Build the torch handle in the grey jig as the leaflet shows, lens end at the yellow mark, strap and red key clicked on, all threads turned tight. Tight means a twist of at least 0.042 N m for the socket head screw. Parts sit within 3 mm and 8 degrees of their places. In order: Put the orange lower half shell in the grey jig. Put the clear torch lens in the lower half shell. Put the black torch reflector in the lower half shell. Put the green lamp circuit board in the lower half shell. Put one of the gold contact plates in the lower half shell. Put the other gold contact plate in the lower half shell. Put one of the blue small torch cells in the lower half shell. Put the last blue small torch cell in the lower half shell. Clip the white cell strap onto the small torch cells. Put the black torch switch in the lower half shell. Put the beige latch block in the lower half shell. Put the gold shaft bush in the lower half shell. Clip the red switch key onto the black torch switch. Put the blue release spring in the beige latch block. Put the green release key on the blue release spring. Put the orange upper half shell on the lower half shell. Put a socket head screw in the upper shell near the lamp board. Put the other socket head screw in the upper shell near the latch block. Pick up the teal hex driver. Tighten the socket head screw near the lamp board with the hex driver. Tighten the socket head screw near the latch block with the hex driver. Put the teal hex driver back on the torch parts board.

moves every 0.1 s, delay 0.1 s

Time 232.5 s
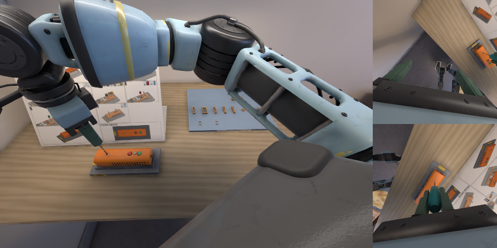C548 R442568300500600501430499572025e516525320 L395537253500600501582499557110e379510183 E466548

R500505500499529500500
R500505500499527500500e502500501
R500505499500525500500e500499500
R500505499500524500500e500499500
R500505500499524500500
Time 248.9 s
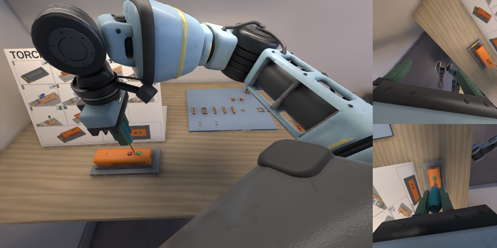C548 R462568301499600501512501401025e532529329 L395537253500600501582499557110e379510183 E466548

R500500500500511500500
R500500500500525500500
R500500501500537500500e502494500
R500500501500546500500
R500500500500550500500
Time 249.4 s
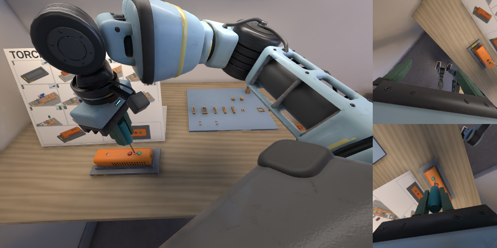C548 R462568301499600501468501405025e532528329 L395537253500600501582499557110e379510183 E466548

R500500500500551500500e503493500
R500500500500551500500
R500500500500552500500
R500500500500551500500
R500500500500551500500e502493500
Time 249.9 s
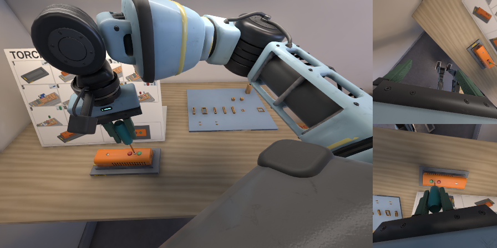C548 R462568301500600501403500474025e533526329 L395537253500600501582499557110e379510183 E466548

R500500500500551500500
R500500499500552500500
R500500499499552500500e502492499
R500500499499552500500
R500500500500552500500
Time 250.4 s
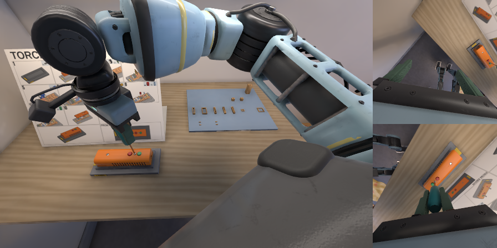C548 R462569301500600501425499566025e533523328 L395537253500600501582499557110e379511183 E466548

R500500500500551500500e503492499
R500500500499551500500
R500500500499551500500
R499500500500552500500e502490498
R499500500500552500500
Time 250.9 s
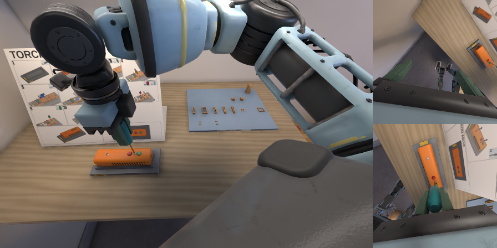C548 R462568301500600500513500599025e534518327 L395537253500600501582499557110e379510183 E466548

R499500500500551500500
R499500500500552501500
R500500500500552501500e502489497
R500500500500552501500
R499500500500551500500
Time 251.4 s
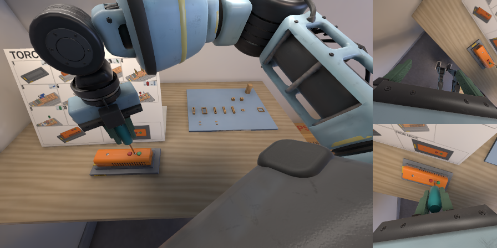C548 R462568301499600501590500543025e534513326 L395537253500600501582499557110e379510183 E466548

R499500501499552500500e501491497
R500500501499552501500
R500500500500551501500e503488496
R500500500500551500500
R500500500500545500500
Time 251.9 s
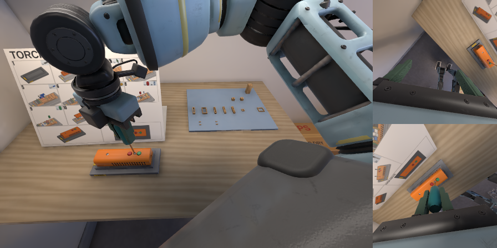C548 R462568301499600500586501448025e535508324 L395537253500600501582499557110e379510183 E466548

R500500500500511500500
R500499500500477500500e499503501
R500498501500470500500
R500497500500477500500
R500497500500483500500
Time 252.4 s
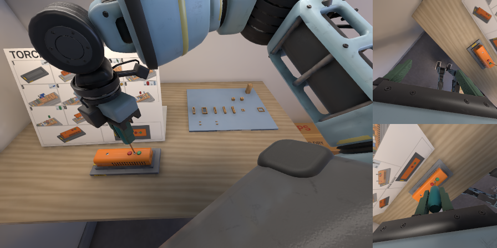C548 R462568301499600500588501453025e535507324 L395537253500600501582499557110e379510183 E466548

R500496500500482500500
R500497500500469500500
R500499500501456500500e499506502
R500500500501450500500
R500500499500449500500
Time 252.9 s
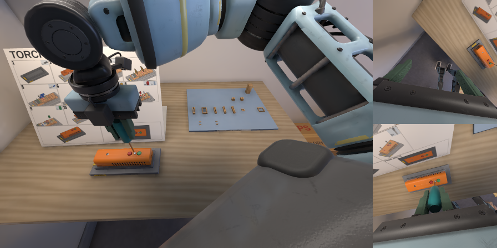C548 R462566301499600501599501511025e535510325 L395537253500600501582499557110e379510183 E466548

R500500499500448500500e499509503
R500500500500448500500
R500500500500449500500
R500501500500448500500e498509502
R500501500500449500500
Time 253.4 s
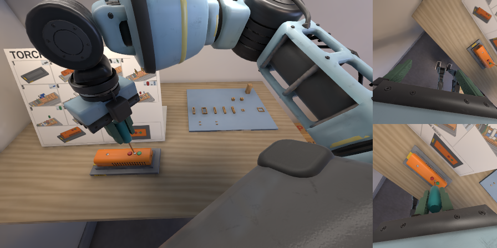C548 R462567301499600500546500589025e534516327 L395537253500600501582499557110e379510183 E466548

R500500500500448500500e498506501
R500500500501448500500
R500500500501448500500
R501500500500449500500e498507501
R500500500500449500500
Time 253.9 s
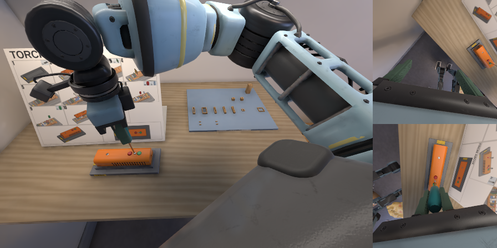C548 R462567301500600500450500587025e533520328 L395537253500600501582499557110e379510183 E466548

R500500501501449500500e500504501
R500500500501448500500
R500500500500448500500
R500501500500449500500
R499500500500449500500e498503500
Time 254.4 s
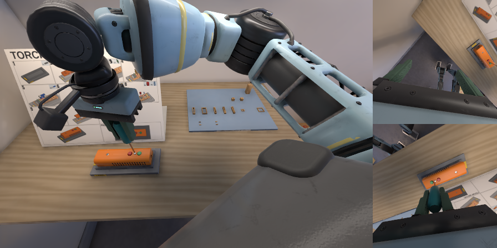C548 R462567301500600501400500507025e533524328 L395537253500600501582499557110e379511183 E466548

R500500500501448500500
R500499500501448500500
R500500500500448500500e501504501
R500501500500448500500
R500501500500448500500
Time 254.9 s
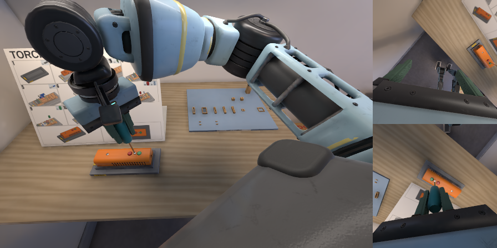C548 R462567301499600502440501420025e532527328 L395537253500600501582499557110e379511183 E466548

R500500500500449500500
R500499500500452500500e499503500
R500500500500471500500
R500500500500490500500
hold
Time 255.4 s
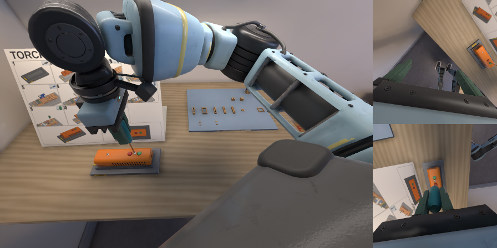C548 R462567301499600501511501401025e532529329 L395537253500600501582499557110e379511183 E466548

hold
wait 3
R500502500
R500504500
R500504500
hold
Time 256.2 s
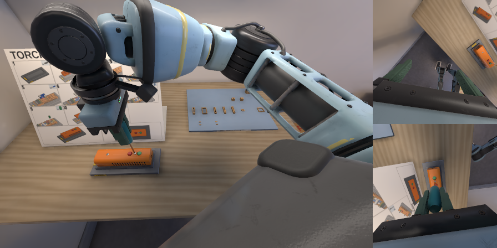C548 R462568301499600501512501401025e532530329 L395537253500600501582499557110e379511183 E466548

hold
R500500500500512500500
R500500500500525500500
R500500500500537500500e501496500
R500500500500546500500
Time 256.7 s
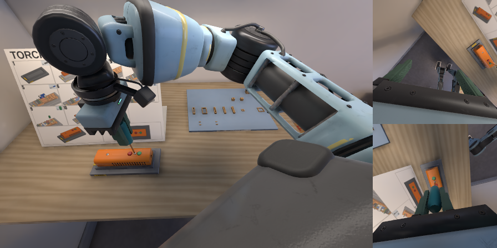C548 R462568301499600501493501400025e532530329 L395537253500600501582499557110e379511183 E466548

R500499500500551500500e502494500
R500499500500551500500
R500500500500552500500
R500500500500551500500e503493500
R500499500500552500500
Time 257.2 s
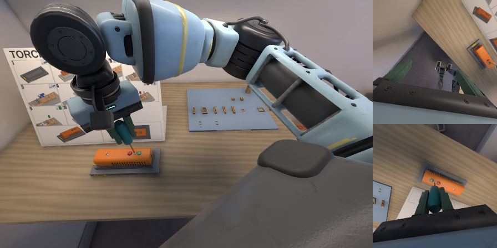C548 R462568301500600501415500447025e532527329 L395537253500600501582499557110e379510183 E466548

R500500500499552500500
R500500500499552500500e502494500
R500500500500551500500
R500500499500551500500
R500500499500552500500e502492499
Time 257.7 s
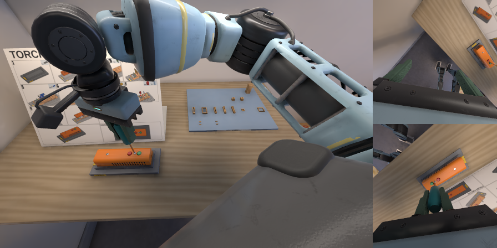C548 R462568301499600501409499541025e533524328 L395537253500600501582499557110e379510183 E466548

R500500500500551500500
R500500500499551500500
R499500500499551500500e502493499
R499500500500552500500
R499500499500552500500
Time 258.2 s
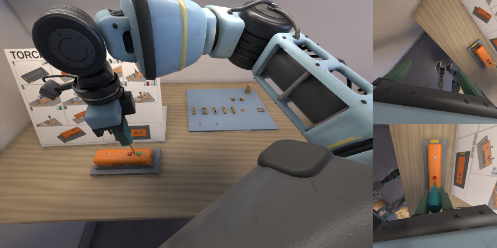C548 R462568301500600500484499599025e534520328 L395537253500600501582499557110e379511183 E466548

R500500500500551501500e503492499
R500500500500551501500
R499500500499552501500
R499500500499552500500e501490497
R499500500499552500500
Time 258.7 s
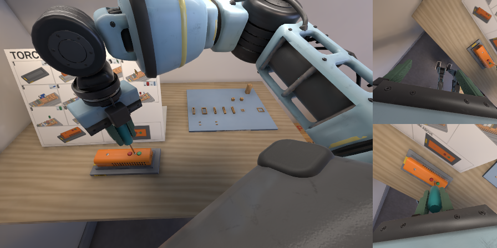C548 R462569301499600501574500568025e534517327 L395537253500600501582499557110e379511183 E466548

R499500500500551501500
R500500500500552501500
R500500500500551501500e502489497
R500500500500552500500
R500500500500552500500
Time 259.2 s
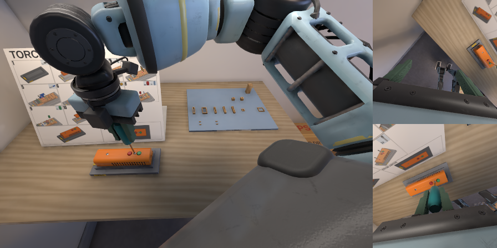C548 R462568301499600501597501476025e535511325 L395537253500600501582499557110e379510183 E466548

R500500501500544500500e501490496
R500500501500511500500
R500499500500477500500
R500498500500471500500
R500497500500478500500
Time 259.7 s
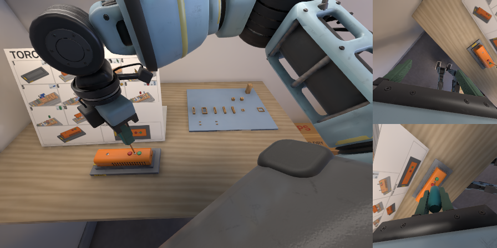C548 R462568301499600501580501440025e535509325 L395537253500600501582499557110e379510183 E466548

R500496500500482500500
R500496500500481500500e500500500
R500498500500469500500e501502501
R500499500500456500500
R500500500500450500500
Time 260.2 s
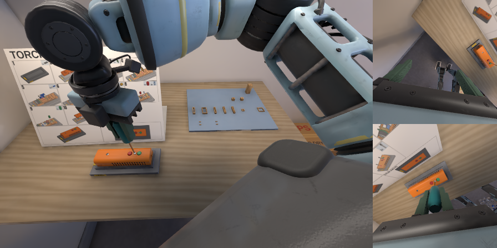C548 R462567301499600501599501483025e535511325 L395537253500600501582499557110e379510183 E466548

R500500500500449500500e499509503
R500500499500449500500
R500500500501449501500
R500501500500448500500e500507502
R500500500500448500500
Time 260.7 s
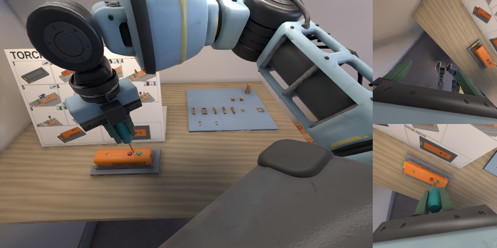C548 R462567301499600500570500571025e534517327 L395537253500600501582499557110e379511183 E466548

R500500500501448500500
R500500500501448500500e498507501
R500500500500448500500
R500500500500449500500
R500500500501448500500e498507501
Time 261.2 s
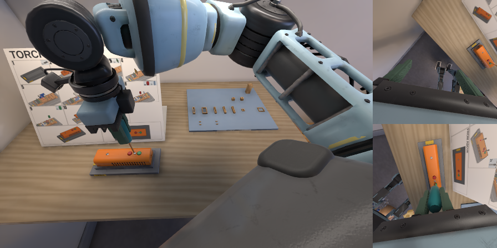C548 R462567301499600500478500598025e534520328 L395537253500600501582499557110e379510183 E466548

R500500500501448500500
R500500500500449500500e500504500
R500501500500448500500
R500500500501448500500
R500500500501449500500e498504500
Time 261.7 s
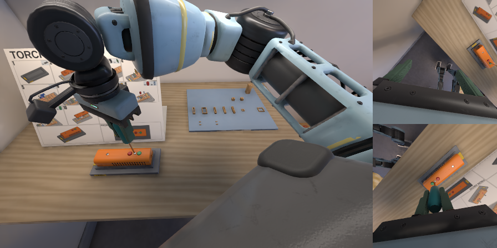C548 R462567301500600500406500535025e533524328 L395537253500600501582499557110e379510183 E466548

R500500500501449500500
R500500500500448500500
R500500500500449500500e498505500
R500500500501449500500
R500500500501448500500
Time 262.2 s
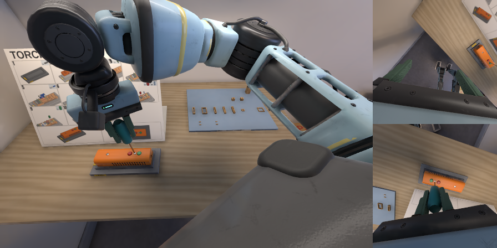C548 R462567301500600501419500441025e532528329 L395537253500600501582499557110e379510183 E466548

R500501500500448500500e499502500
R500500500500449500500
R500499500500453500500
R500500500500470500500
hold
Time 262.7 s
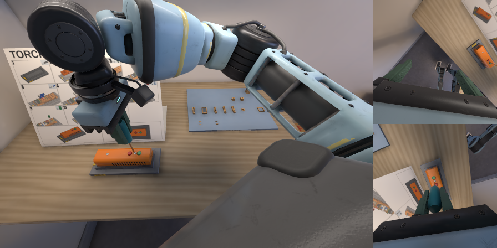C548 R462567301499600501502501400025e532530329 L395537253500600501582499557110e379510183 E466548

hold
R500500500500500500500
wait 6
R500501500
R500503500
R500504500500499499500
R500503500
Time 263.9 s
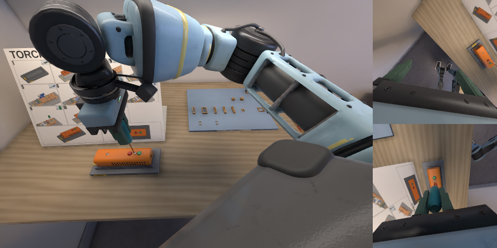C548 R462568301499600501512501401025e531531329 L395537253500600501582499557110e379510183 E466548

hold
hold
R500500500500512501500
R500499500500525501500
R500499501500537500500e502494500
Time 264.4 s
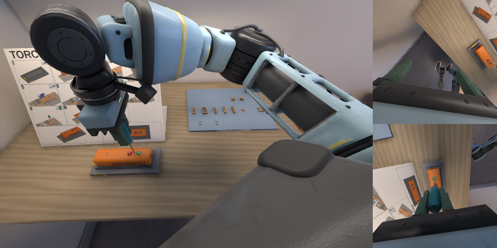C548 R462568301499600501505501400025e531531329 L395537253500600501582499557110e379510183 E466548

R500500501499547500500
R500500500500551500500
R500500500500551500500e502494500
R500500500500551500500
R500500500500552500500
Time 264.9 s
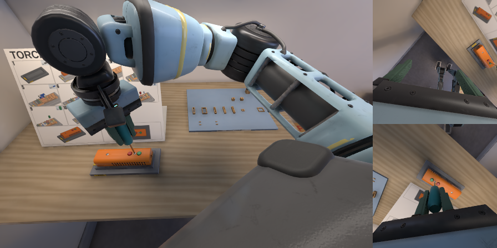C548 R462568301500600501428500431025e532529329 L395537253500600501582499557110e379510183 E466548

R500500500500551500500e502495500
R500500500500551500500
R500500500500551500500e503493500
R500500499500552500500
R500500499500552500500
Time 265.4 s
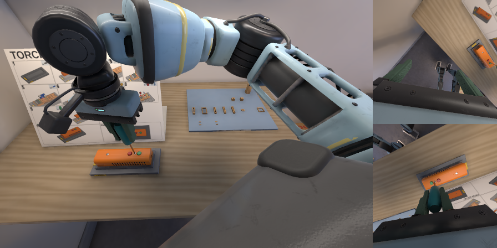C548 R462569301499600501403499522025e533526329 L395537253500600501582499557110e379511183 E466548

R500500499499551500500e501494500
R500500500499551500500
R499500500499551500500
R499500500500551500500e502492499
R499500500500551500500
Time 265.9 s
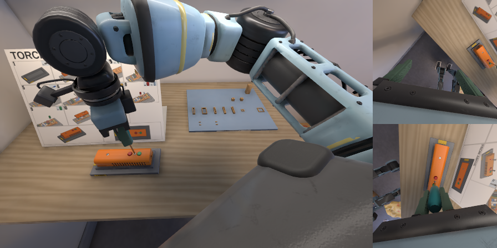C548 R462569301500600501465499594025e533523328 L395537253500600501582499557110e379511183 E466548

R500500500500552501500
R500500500500552501500e503492499
R499500500499551501500
R499500500499551500500
R499500500500552500500e501492498
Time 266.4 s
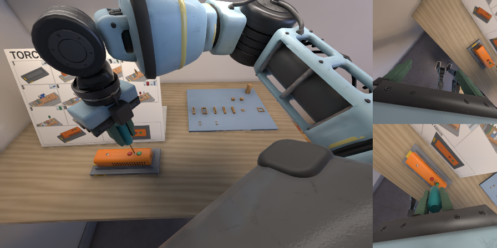C548 R462568301499600501559500581025e534519328 L395537253500600501582499557110e379511183 E466548

R499500500500551501500
R500500500500552501500e502491498
R499500500500551501500
R499500500500551500500e502489497
R500500501500551500500
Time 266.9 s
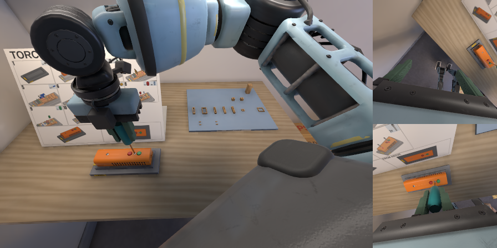C548 R462568301500600501600501495025e534514326 L395537253500600501582499557110e379510183 E466548

R500500501500552501500
R500500500500546501500
R500500500500511501500e501496499
R500499500500477500500
R499498500500470500500
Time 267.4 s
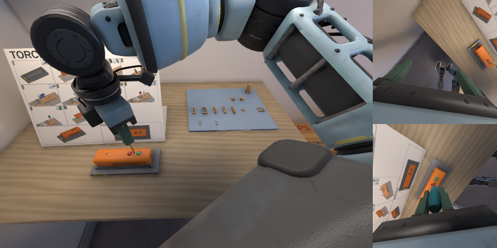C548 R462568301499600501572501430025e535510325 L395537253500600501582499557110e379510183 E466548

R499497500500477500500
R500496500500482500500
R500496500500481501500
R500497500500469501500e501502501
R500498500501456500500
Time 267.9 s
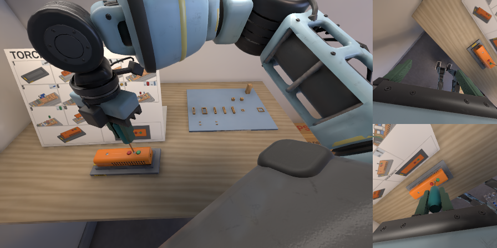C548 R462567301499600501595501469025e535513326 L395537253500600501582499557110e379511183 E466548

R500499499501450500500
R500500499500448500500e499508502
R501500500500448500500
R501500500500449500500
R500500500500449500500e499508502
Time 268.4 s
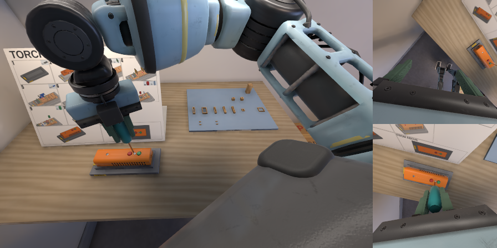C548 R462566301499600500582501557025e534516327 L395537253500600501582499557110e379510183 E466548

R500500500501448500500
R500500500501449500500
R500501500501449500500e498507501
R500500500500448500500
R500500500500448499500
